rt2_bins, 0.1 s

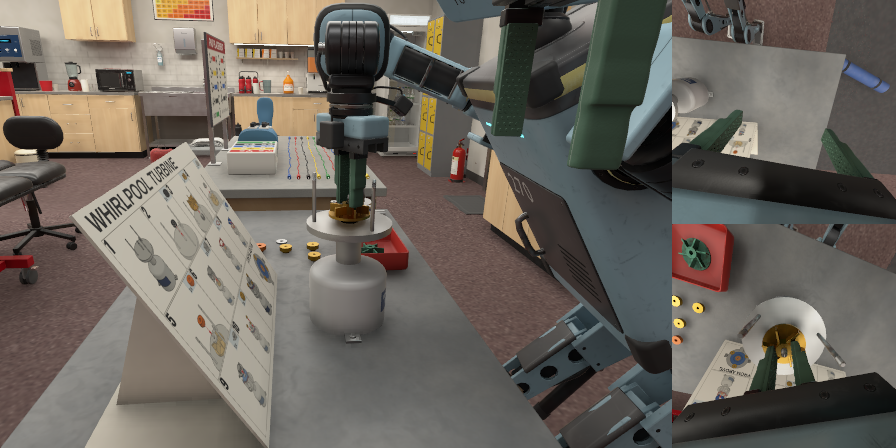R 409 53 204, -1 1 -100, -63 78 1, 21. L 295 418 348, 0 0 -100, 0 100 0, 110. Base. Camera 408 682 375, 3 -95 -32, -100 -4 1

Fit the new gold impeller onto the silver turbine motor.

0 128 128 127 128 128 128 230 128 128 128 128 128 128 0 128 128 128
